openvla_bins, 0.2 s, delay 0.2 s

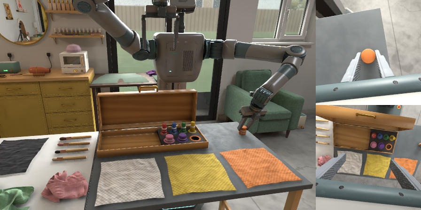R 9 -268 951, -1 93 36, 99 -5 15, 128. L 498 134 1223, -8 70 71, 99 -5 16, 39. Base. Camera 600, 1 -93 -36

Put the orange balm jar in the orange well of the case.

128 128 128 128 128 128 255 128 125 127 128 128 128 61 128 128 128
